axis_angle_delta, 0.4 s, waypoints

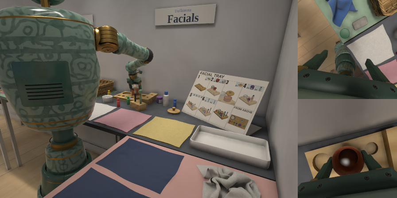R 537 -477 59, 17 -20 -97, -71 -70 1, 78. L 344 59 227, 0 0 -100, 0 -100 0, 110. Base. Camera -855 -193 448, 91 -26 -31, -27 -96 1

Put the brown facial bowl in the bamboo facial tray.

right position: 0.0 0.0 -0.6; gripper: 7.4
left position: 0.0 0.0 0.0
base: 0.0 0.0 0.0
